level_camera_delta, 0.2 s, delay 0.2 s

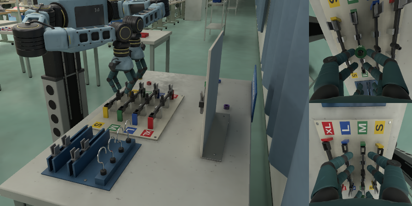R -125 380 1008, -1 100 1, -95 -1 32, 32, tips 19 -24 131, 19 24 131, -19 24 131, -19 -24 131. L -88 372 1139, 0 100 1, 89 1 -47, 22, tips 18 19 131, 19 -19 131, -19 -13 130, -19 15 130. Base. Camera 523, 0 40 92, 100 0 0

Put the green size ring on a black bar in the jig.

R441504405500500500499t500500500i500500500m500500500r500500500 L483536465499482500485t500498499i500505499m500499500r500501500 B500500500
